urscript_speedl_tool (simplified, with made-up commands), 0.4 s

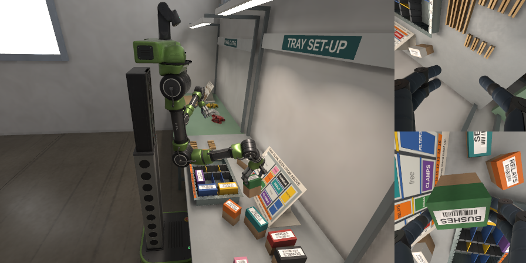R 325 713 848, -1 100 8, -91 2 -40, 77, tips 0 -48 145, 12 47 147, -12 47 146. L 97 657 1624, 39 84 -38, -29 50 82, 59, tips 0 39 145, 12 -38 147, -12 -38 146. Base. Camera 1791, 1 45 89, 100 -2 0

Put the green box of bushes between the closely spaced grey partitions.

right: speedl(in_tool([-0.048, -0.003, 0.007, -0.03, 0.42, -0.61]), a=5)
right: rq_move(129)
right: set_thumb([0.000, 0.000, 0.000])
right: set_index([0.000, 0.000, 0.000])
right: set_middle([0.000, 0.000, 0.000])
left: speedl(in_tool([0.000, -0.001, 0.000, 0.00, 0.00, 0.00]), a=5)
left: rq_move(134)
left: set_thumb([0.000, 0.000, 0.000])
left: set_index([0.000, 0.000, 0.000])
left: set_middle([0.000, 0.000, 0.000])
set_base([0.000, 0.000, 0.000])
